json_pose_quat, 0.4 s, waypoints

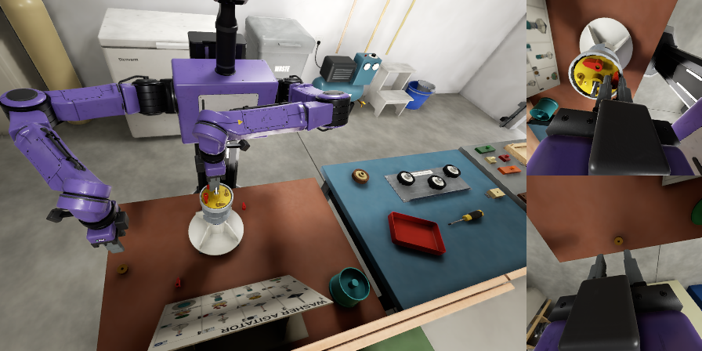R 465 -358 181, 0 0 -100, 100 -2 0, 34. L 374 -91 254, 0 0 -100, -100 -1 0, 14. Base. Camera 816 -153 829, -59 29 -75, 28 95 15
{"right": {"position": [0.465, -0.358, 0.181], "rotation": [0.000, -0.713, -0.702, 0.001], "gripper": 0.034}, "left": {"position": [0.374, -0.091, 0.254], "rotation": [0.001, -0.711, 0.703, 0.000], "gripper": 0.014}, "base": [0.000, 0.000, 0.000]}

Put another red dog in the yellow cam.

{"right": {"position": [0.466, -0.356, 0.180], "rotation": [0.001, -0.720, -0.694, 0.001]}, "left": {"position": [0.375, -0.091, 0.259], "gripper": 0.017}}
